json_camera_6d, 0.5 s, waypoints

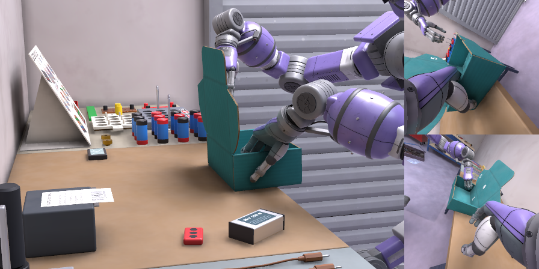R 74 -102 1600, 1 98 20, -16 20 -97, 55, tips 15 12 124, 21 81 126, 4 82 125, -12 82 122. L 110 86 1244, -49 87 8, 22 21 -95, 5, tips 12 -37 123, 21 -57 125, 4 -57 125, -12 -57 122. Base. Camera 1197, -1 -98 -21
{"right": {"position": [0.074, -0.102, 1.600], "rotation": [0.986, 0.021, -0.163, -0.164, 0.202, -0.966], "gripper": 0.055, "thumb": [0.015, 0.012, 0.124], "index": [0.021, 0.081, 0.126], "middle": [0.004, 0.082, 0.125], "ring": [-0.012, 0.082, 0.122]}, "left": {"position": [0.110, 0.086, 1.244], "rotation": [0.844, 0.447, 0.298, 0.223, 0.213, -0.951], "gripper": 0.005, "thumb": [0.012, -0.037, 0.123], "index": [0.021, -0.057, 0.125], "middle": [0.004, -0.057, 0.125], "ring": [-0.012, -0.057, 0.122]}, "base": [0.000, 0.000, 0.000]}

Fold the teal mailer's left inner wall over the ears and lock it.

{"right": {"position": [0.070, -0.100, 1.598], "rotation": [0.986, 0.018, -0.164, -0.164, 0.204, -0.965], "gripper": 0.055, "thumb": [0.015, 0.012, 0.124], "index": [0.021, 0.082, 0.125], "middle": [0.004, 0.082, 0.125], "ring": [-0.012, 0.082, 0.122]}, "left": {"position": [0.108, 0.089, 1.243], "rotation": [0.846, 0.442, 0.298, 0.223, 0.213, -0.951], "gripper": 0.000, "thumb": [0.014, -0.048, 0.120], "index": [0.020, -0.051, 0.122], "middle": [0.004, -0.054, 0.123], "ring": [-0.012, -0.056, 0.121]}, "base": [0.105, 0.035, 0.000]}
